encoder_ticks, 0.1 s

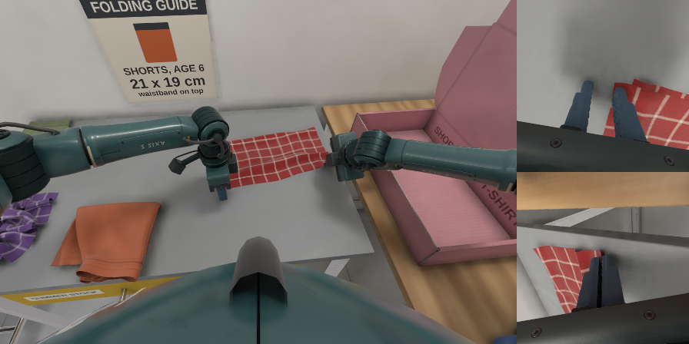R joints 69 45 -97 92 -140 46 -32, 576 -203 799, 58 11 -81, -79 -17 -59, 2. L joints 70 25 -91 83 -106 79 -18, 481 93 794, -2 -1 -100, 98 20 -2, 24. Torso joints 390. Base. Head 0 50. Camera 106 0 1313, 64 0 -76, 0 -100 0
2831,2555,947,3099,458,2568,1684,2,2847,2328,1010,2995,842,2943,1838,24,390,0,0,2048,2048,2616

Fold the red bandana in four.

2836,2552,944,3098,474,2578,1675,20,2849,2329,1011,2996,845,2947,1838,24,390,0,0,2048,2048,2616
